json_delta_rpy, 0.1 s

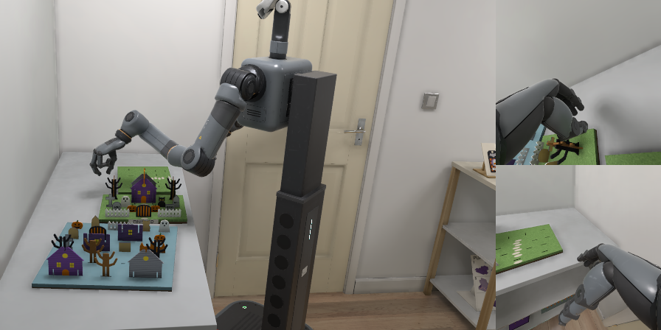R 430 -110 77, -10 52 -85, 99 2 -10, 96, tips 17 -13 122, 29 106 123, 6 107 125, -18 107 121. L 523 400 108, 2 6 -100, -43 -90 -7, 21, tips 17 -28 123, 25 -66 125, 6 -65 125, -13 -40 67. Base. Camera -811 1639 764, 47 -82 -32, -85 -52 9

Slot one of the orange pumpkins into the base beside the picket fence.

{"left": {"position": {"x": -4.6, "y": 22.6, "z": 0.5}, "rotation": {"roll": -0.1, "pitch": 0.1, "yaw": 3.8}, "grip": 0.21}}
